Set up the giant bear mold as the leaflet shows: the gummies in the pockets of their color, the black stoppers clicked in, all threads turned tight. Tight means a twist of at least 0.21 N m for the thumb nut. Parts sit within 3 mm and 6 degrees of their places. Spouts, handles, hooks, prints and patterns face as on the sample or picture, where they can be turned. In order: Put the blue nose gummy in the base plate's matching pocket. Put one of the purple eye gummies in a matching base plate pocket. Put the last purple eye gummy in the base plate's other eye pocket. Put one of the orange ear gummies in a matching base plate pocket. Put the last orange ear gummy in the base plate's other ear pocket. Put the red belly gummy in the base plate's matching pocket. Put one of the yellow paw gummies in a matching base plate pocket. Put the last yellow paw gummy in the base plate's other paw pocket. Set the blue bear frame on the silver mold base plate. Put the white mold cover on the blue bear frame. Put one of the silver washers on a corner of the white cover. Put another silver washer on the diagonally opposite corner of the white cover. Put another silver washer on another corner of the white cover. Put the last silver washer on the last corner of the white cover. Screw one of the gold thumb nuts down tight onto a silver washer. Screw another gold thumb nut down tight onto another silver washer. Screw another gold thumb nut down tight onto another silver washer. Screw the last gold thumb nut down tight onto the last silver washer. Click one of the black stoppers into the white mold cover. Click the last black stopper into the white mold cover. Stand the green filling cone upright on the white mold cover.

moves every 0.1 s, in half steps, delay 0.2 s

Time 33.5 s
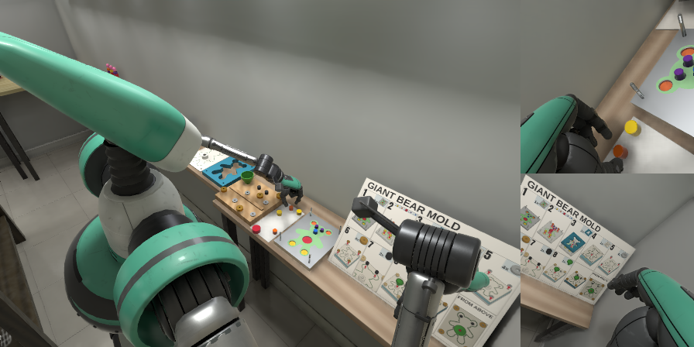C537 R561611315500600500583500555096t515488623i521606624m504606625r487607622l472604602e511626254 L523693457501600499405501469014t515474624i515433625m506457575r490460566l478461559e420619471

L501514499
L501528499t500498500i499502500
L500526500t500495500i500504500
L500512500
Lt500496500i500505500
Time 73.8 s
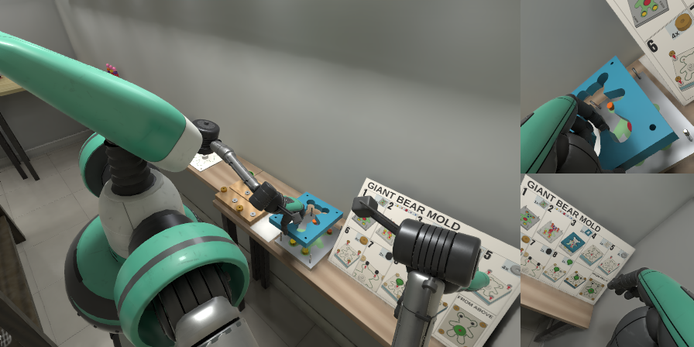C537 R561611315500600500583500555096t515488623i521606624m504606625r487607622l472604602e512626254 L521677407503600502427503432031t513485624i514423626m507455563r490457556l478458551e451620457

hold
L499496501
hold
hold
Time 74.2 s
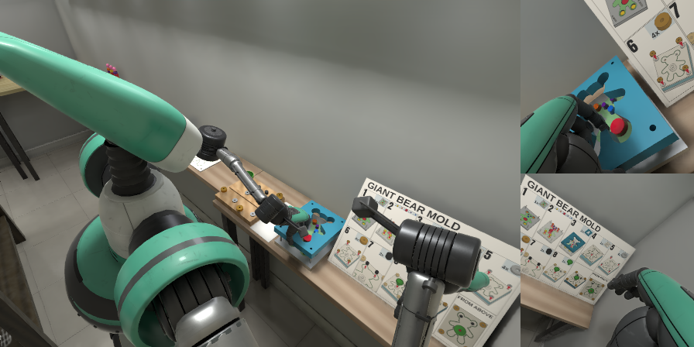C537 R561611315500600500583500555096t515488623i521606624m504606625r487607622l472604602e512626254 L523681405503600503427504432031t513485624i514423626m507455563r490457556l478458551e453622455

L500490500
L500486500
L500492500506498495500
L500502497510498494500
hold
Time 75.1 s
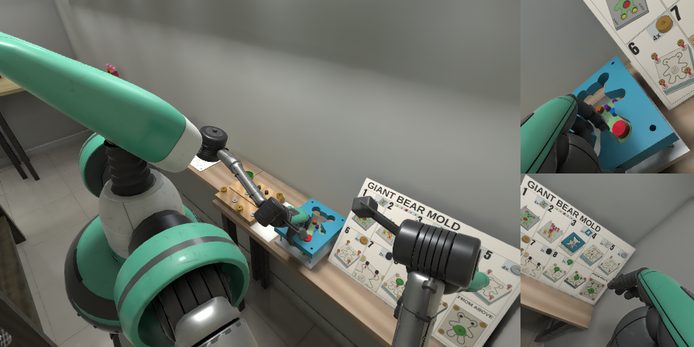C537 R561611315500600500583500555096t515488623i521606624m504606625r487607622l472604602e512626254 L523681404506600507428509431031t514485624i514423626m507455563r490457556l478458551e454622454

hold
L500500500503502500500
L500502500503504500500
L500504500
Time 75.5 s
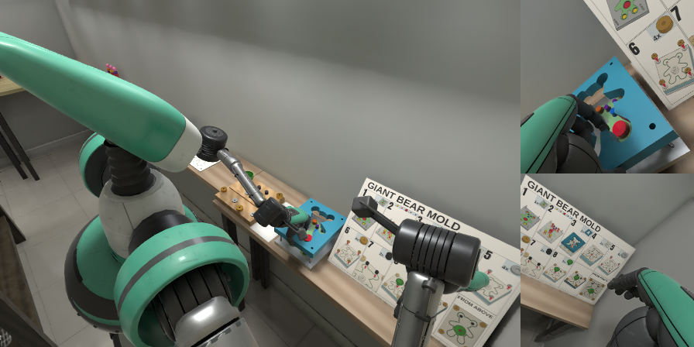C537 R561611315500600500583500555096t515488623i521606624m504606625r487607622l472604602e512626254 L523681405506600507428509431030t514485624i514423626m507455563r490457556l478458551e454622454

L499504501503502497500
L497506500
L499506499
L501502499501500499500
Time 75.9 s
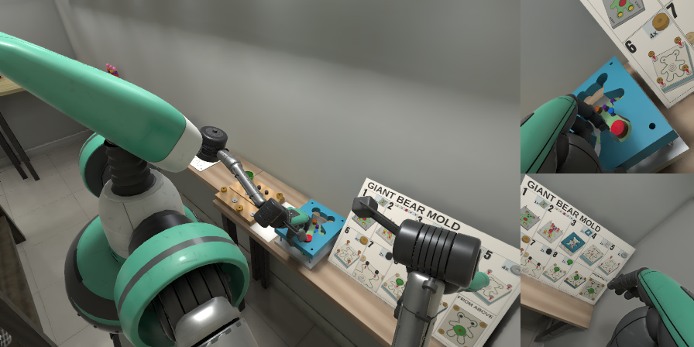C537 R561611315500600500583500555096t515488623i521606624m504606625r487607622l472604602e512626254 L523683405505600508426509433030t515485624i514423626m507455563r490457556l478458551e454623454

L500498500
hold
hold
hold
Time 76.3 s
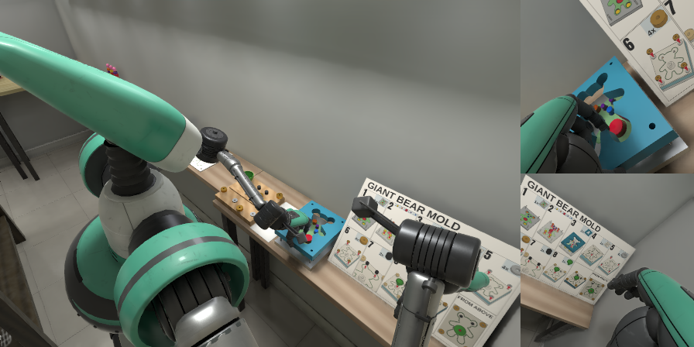C537 R561611315500600500583500555096t515488623i521606624m504606625r487607622l472604602e512626254 L523684405505600508426509433030t515485624i514423626m507455563r490457556l478458551e454623454

L500510500
L500526500
L499534499
L499532499e499510496
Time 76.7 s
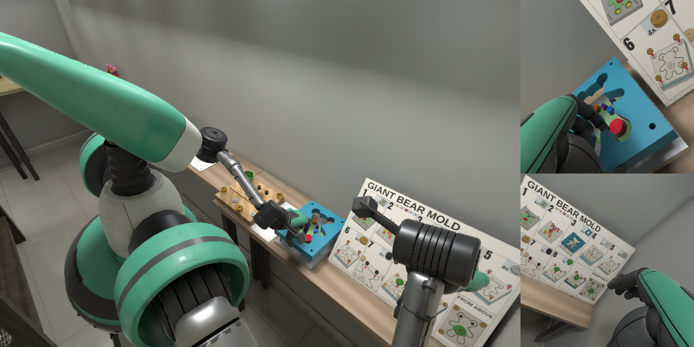C537 R561611315500600500583500555096t515488623i521606624m504606625r487607622l472604602e512626254 L523685405505600508426509433030t514485624i514423626m507455563r490457556l478458551e454625454

L497526500e500506497
L499520499e499506499
L500510500e500502500
hold
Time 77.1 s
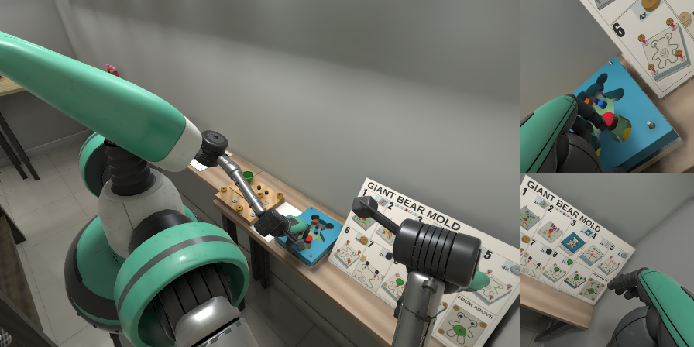C537 R561611315500600500583500555096t515488623i521606624m504606625r487607622l472604602e512626254 L523692405505600507426509433030t515485624i514423626m507455563r490457556l478458551e454627452

L500496500
Lt501472494
hold
L499498499499502499500t501485498i502516497
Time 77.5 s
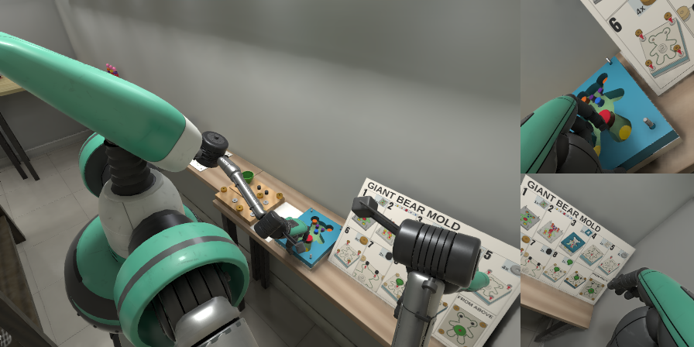C537 R561611315500600500583500555096t515488623i521606624m504606625r487607622l472604602e512626254 L523693405505600508426509433031t515485624i514423626m507455563r490457556l478458551e454627452

Lt501500500i500499500
Lt501501500
Lt500501500i500499500
Lt500502500i500499500
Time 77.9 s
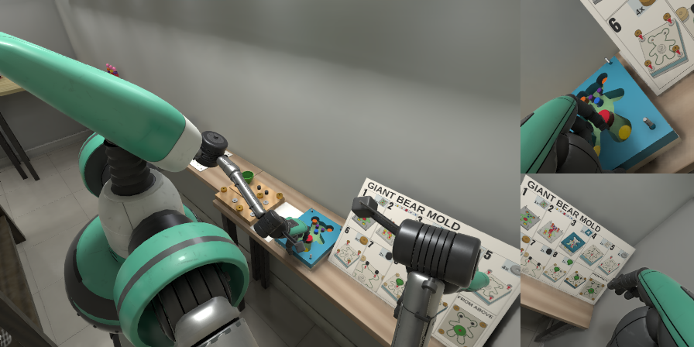C537 R561611315500600500583500555096t515488623i521606624m504606625r487607622l472604602e512626254 L523693404506600506426509434033t514486624i514421626m507455563r490457556l478458551e453627453

Lt500502500i500498500
Lt500504500i500496500m500501504r500501504l500501503
Lt501502500m500501506r500501503
Li501499500m500500507r500502507l501502506
Lm500500506r500501504l501501503
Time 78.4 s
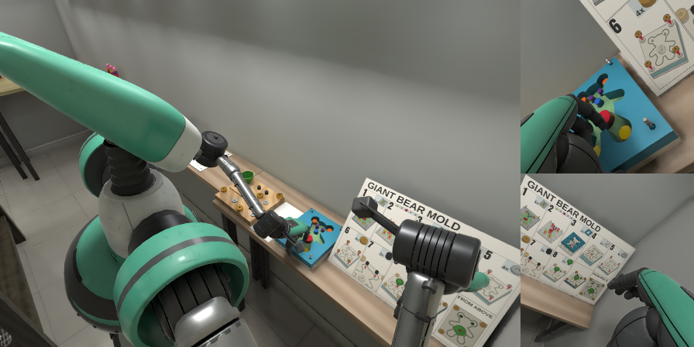C537 R561611315500600500583500555096t515488623i521606624m504606625r487607622l472604602e511626254 L523693404506600507426509434038t514489624i514418626m507456564r490458557l478459552e453627453

L500486500m500500506l501502504
L499462501t500499500r500500502l501501503
L491438516r500500502
L472430541499498501500r500500502
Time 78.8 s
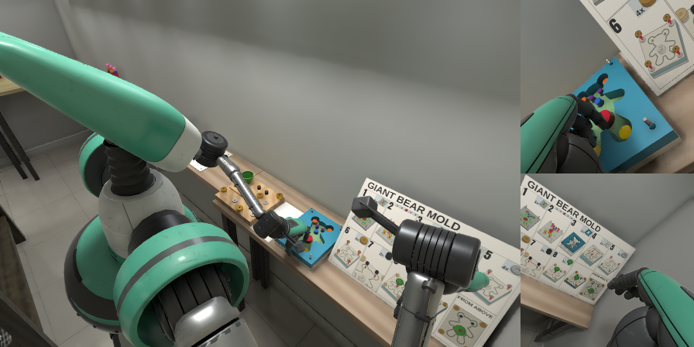C537 R561611315500600500583500555096t515488623i521606624m504606625r487607622l472604602e511626254 L523691404506600507426509434038t515490624i515417626m507456573r490459562l479461557e453625453

L454440568r500500502l500500501e439460557
L440466589e414462563
L435486598500500503500e396468561
L433496600e387474550
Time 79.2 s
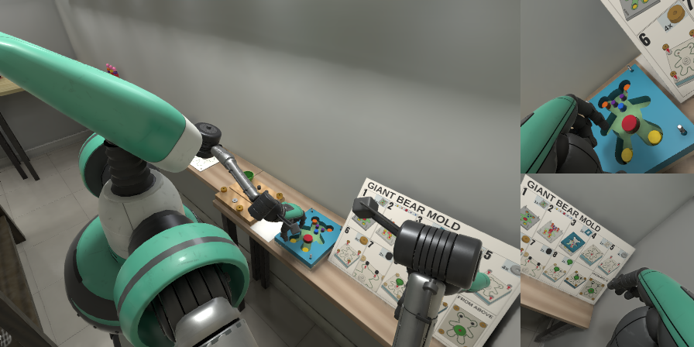C537 R561611315500600500583500555096t515488623i521606624m504606625r487607622l472604602e512626254 L517679414506600506426509433037t515489624i515417626m507456574r490459565l479461559e442618464

L433500597499500501500e380474540
L433500597499500501500e376474530
L435498598499498501500e373472520
L433500600499498501500e376474506
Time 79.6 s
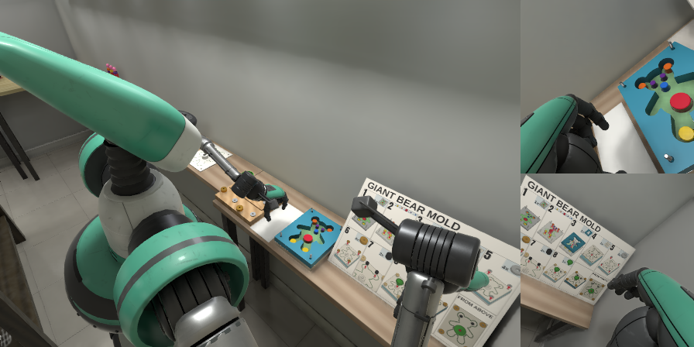C537 R561611315500600500583500555096t515488623i521606624m504606625r487607622l472604602e511626254 L504679434505600506426507433037t515489624i515417626m507456574r490459565l479461559e418613472

L432500598499500501500
L432500598499500501500
L432500598
L433500600499498501500
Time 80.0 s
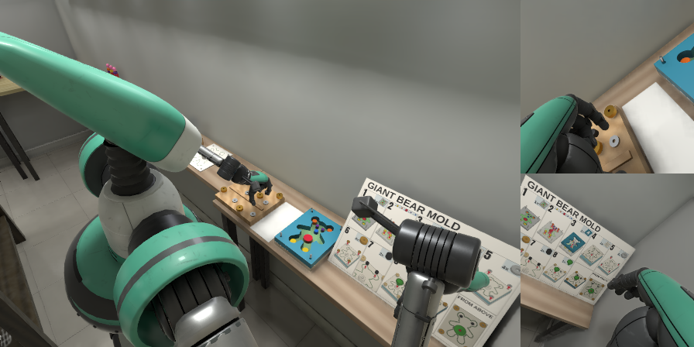C537 R561611315500600500583500555096t515488623i521606624m504606625r487607622l472604602e512626254 L490679454504600504426506433037t515489624i515417626m507456574r490459565l479461559e393608472

L433500600
L433498600
L433498600499500501500
L433500600
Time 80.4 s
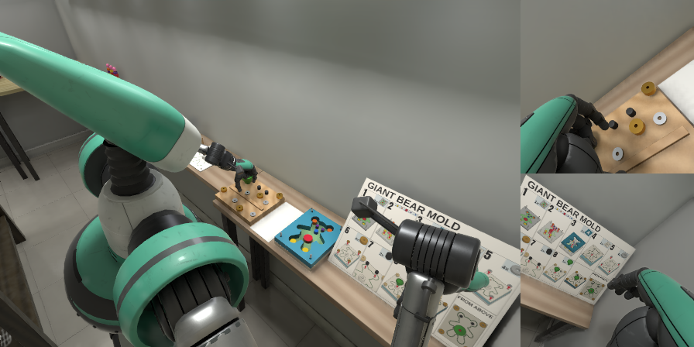C537 R561611315500600500583500555096t515488623i521606624m504606625r487607622l472604602e512626254 L477678474504600504427505432037t515489624i515417626m507456574r490459565l479461559e374604465

L433500600
L433500600499498501500e463492477
L432500598e476496482
L435498598e482498486
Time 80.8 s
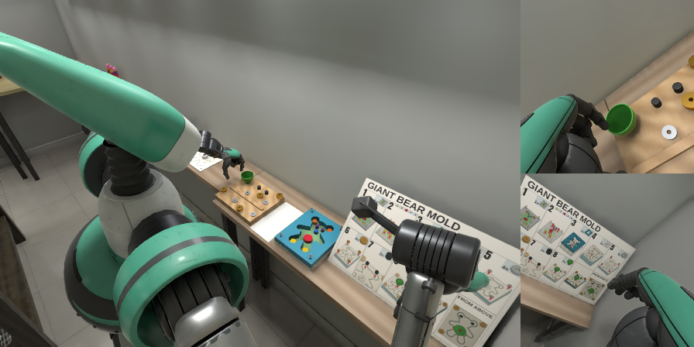C537 R561611315500600500583500555096t515488623i521606624m504606625r487607622l472604602e512626254 L464679494503600503427504432037t515489624i515417626m507456574r490459565l479461559e365601459

L435498598e489498491
L435500598499500501500
L432500598
L433498600
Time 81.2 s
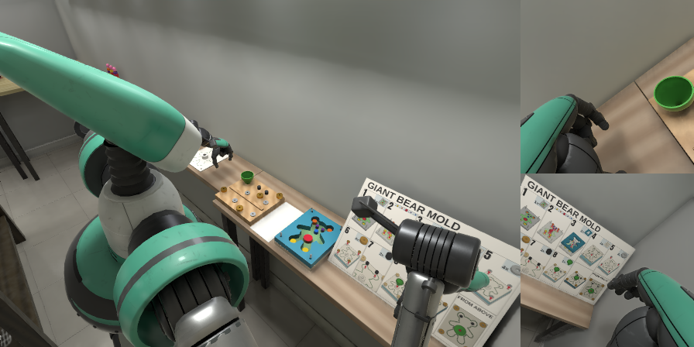C537 R561611315500600500583500555096t515488623i521606624m504606625r487607622l472604602e512626254 L450679514503600502427503431037t515489624i515417626m507456574r490459565l479461559e362601457

L432500598500500503500
L435498598
L435504595499500501500
L436514594
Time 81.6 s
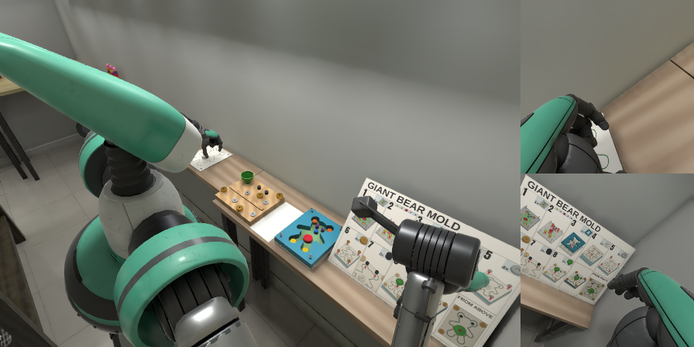C537 R561611315500600500583500555096t515488623i521606624m504606625r487607622l472604602e512626254 L437679534501600501427501431037t515489624i515417626m507456574r490459565l479461559e366601460

L447528579
L464544553501498501500
L481542527
L492524509
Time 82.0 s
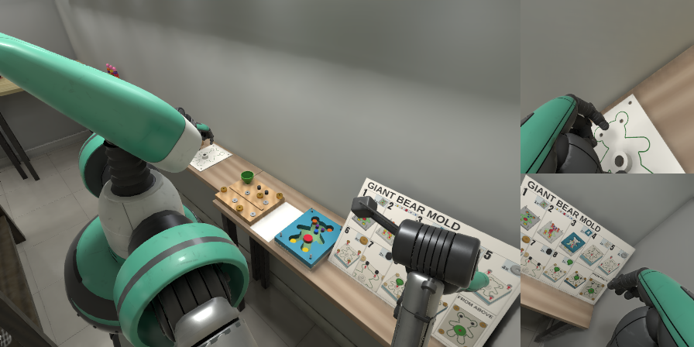C537 R561611315500600500583500555096t515488623i521606624m504606625r487607622l472604602e512626254 L425684553501600499428501431037t515489624i515417626m507456574r490459565l479461559e375605466

hold
hold
hold
hold
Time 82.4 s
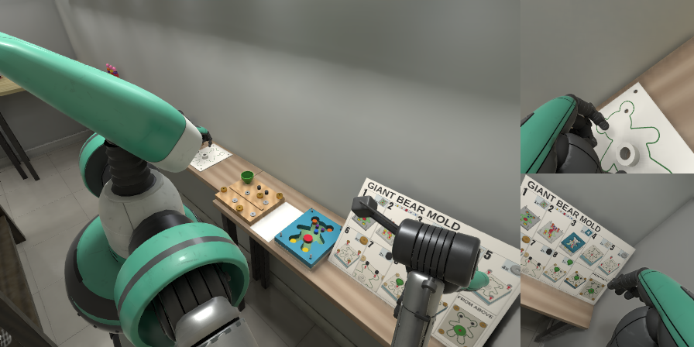C537 R561611315500600500583500555096t515488623i521606624m504606625r487607622l472604602e512626254 L424687554501600500428501431037t515489624i515417626m507456574r490459565l479461559e377606467

Lt500503500i501496500m499500504
Lt500509501i503489501m499497522
Lt500517500i505482500m498475543
Lt500519498i506482498m500451544
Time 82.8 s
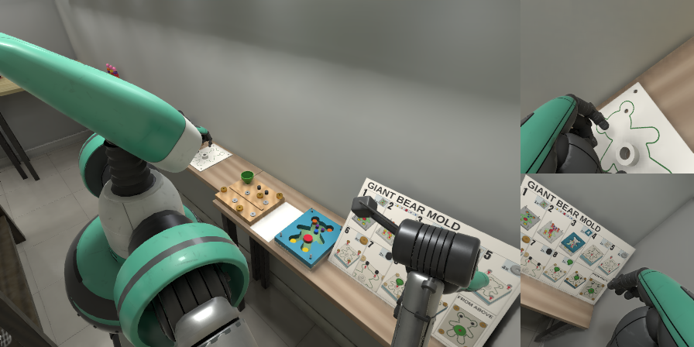C537 R561611315500600500583500555096t515488623i521606624m504606625r487607622l472604602e512626254 L424687554501600500428501431042t515492625i516413626m506457581r490459565l479461559e377606467

Lt500514498i506488498m500442528
Lm502463509
Lm501480501
Lt500501500
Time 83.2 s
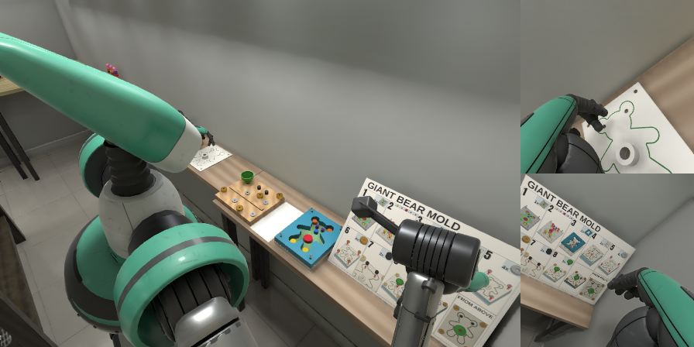C537 R561611315500600500583500555096t515488623i521606624m504606625r487607622l472604602e512626254 L424687554501600500428501431096t515511623i523394624m505401625r490459565l479461559e377606467

hold
L500500500t500490501i500508501m500507500
L500504500t500488501i500514501m500512500
L500508500t500489501i500514501m500512500
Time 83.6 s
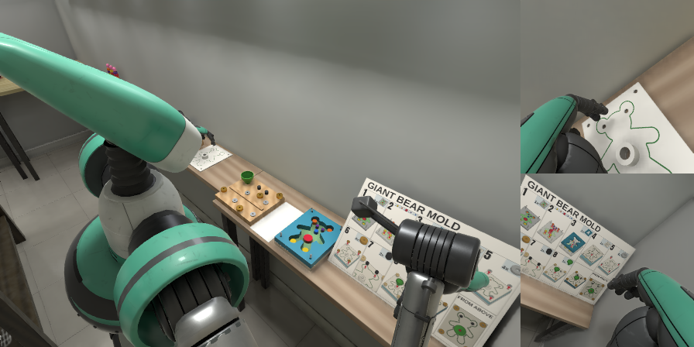C537 R561611315500600500583500555096t515488623i521606624m504606625r487607622l472604602e512626254 L424687554501600500428501431096t515510624i524396625m506395625r490459565l479461559e377606467

L500510500t500489500i500512500m500512500
L500510500t500487500i500512500m500512500
L500510500t500487500i500511500m500512500
L500510500t500489500i500506500m500511500
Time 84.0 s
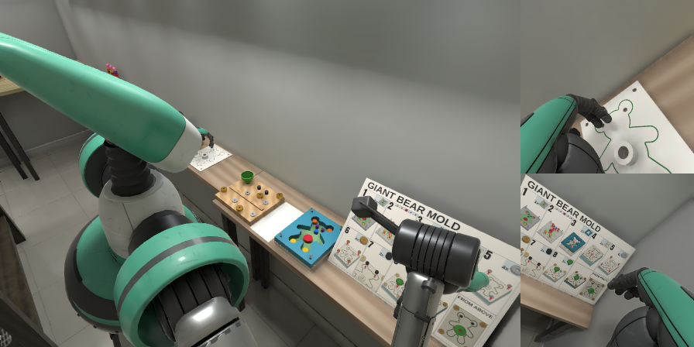C537 R561611315500600500583500555096t515488623i521606624m504606625r487607622l472604602e512626254 L424689554501600500428501430067t515495624i524414625m506412625r490459565l479461559e378606467

L499510499t500496500m500502500
L499510499t500501500i500502500m500501500
L500508500t500498500i500504500m500503500
L501506501t500495499m500505499
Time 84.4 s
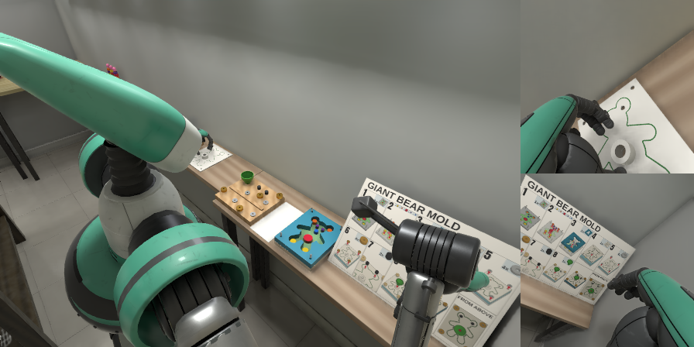C537 R561611315500600500583500555096t515488623i521606624m504606625r487607622l472604602e512626254 L424691554501600500428501431051t515487624i524420626m506419626r490459565l479461559e379607467

L500504500t500499500i500502500m500502500
Lt500497500i500502500m500502500
Lt500500501i500500499m501500500
Li500499500
